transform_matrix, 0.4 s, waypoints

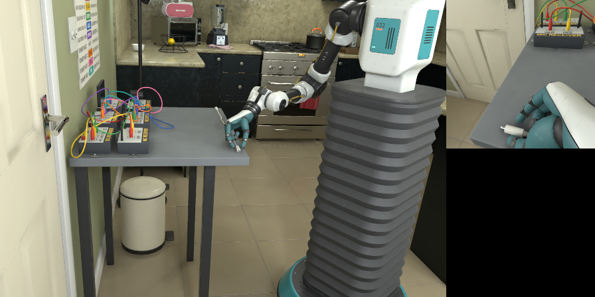R 406 -302 869, 36 54 -76, 83 -56 0, 10, tips 15 29 125, 15 64 125, 6 43 74, -10 41 66, -21 39 60. Base. Camera 1372 625 1338, -65 -68 -34, -73 68 6
matrix: 0.427 0.828 0.364 0.406 0.625 -0.561 0.543 -0.302 0.654 -0.005 -0.757 0.869; gripper: 0.010; thumb: 0.015 0.029 0.125; index: 0.015 0.064 0.125; middle: 0.006 0.043 0.074; ring: -0.010 0.041 0.066; little: -0.021 0.039 0.060
base: 0.000 0.000 0.000

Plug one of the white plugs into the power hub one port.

matrix: 0.427 0.828 0.364 0.405 0.626 -0.561 0.542 -0.302 0.653 -0.004 -0.758 0.861; middle: 0.006 0.043 0.075
